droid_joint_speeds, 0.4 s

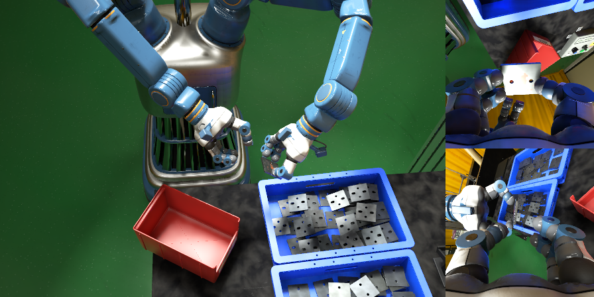R joints -4 45 18 110 135 14 -37, 530 122 829, 45 72 -53, 24 -67 -70, 33, tips 0 -28 116, 15 27 117, -15 27 117. L joints 53 56 61 88 144 -51 6, 560 212 790, 21 -59 -78, 97 4 23, 40, tips 0 31 108, 15 -31 111, -15 -31 109. Torso joints 8. Camera 1113 42 1637, -58 4 -81, 8 100 0

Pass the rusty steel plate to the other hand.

[-0.03, 0.04, -0.02, -0.04, 0.02, 0.01, -0.01, 0.71, 0.000, 0.000, 0.000, 0.000, 0.000, 0.000, 0.000, 0.000, 0.000, 0.12, 0.11, 0.20, 0.17, -0.04, 0.13, 0.08, 0.78, 0.000, 0.000, 0.000, 0.000, 0.000, 0.000, 0.000, 0.000, 0.000, 0.000]
